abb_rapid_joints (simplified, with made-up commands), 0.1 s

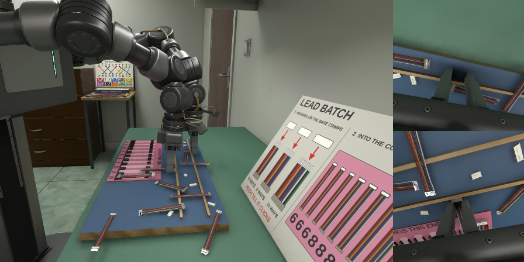R joints 99 -10 -126 64 -62 29 -32, 561 -13 34, -10 -3 -99, 30 -95 0, 13. L joints 99 11 -124 76 -60 15 -5, 605 153 32, 3 1 -100, 31 -95 0, 24. Torso joints 644. Camera 750 -637 339, -16 95 -28, 98 18 2
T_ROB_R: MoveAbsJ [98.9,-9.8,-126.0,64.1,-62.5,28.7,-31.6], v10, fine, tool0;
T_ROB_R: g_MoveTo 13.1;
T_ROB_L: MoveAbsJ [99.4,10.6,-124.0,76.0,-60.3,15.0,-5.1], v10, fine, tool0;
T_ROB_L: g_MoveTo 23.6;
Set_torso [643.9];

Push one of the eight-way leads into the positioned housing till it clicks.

T_ROB_R: MoveAbsJ [98.5,-10.8,-126.5,60.2,-62.3,29.2,-33.6], v200, fine, tool0;
T_ROB_R: g_MoveTo 0.1;
T_ROB_L: MoveAbsJ [98.0,10.5,-124.1,76.3,-59.8,15.1,-4.8], v150, fine, tool0;
Set_torso [642.8];
